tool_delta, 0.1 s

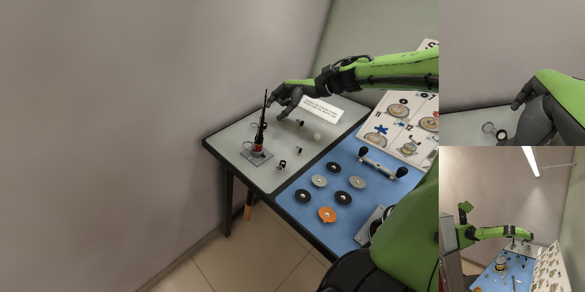R 165 387 552, -61 77 -21, -32 0 95, 34, tips 15 13 125, 15 80 125, 6 43 74, -10 40 66. Base. Head -27 44. Camera 464, -1 70 71, 100 2 0

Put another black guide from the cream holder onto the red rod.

R487500516501501500499t500500500i500500500m500500500r500500500 B500500500
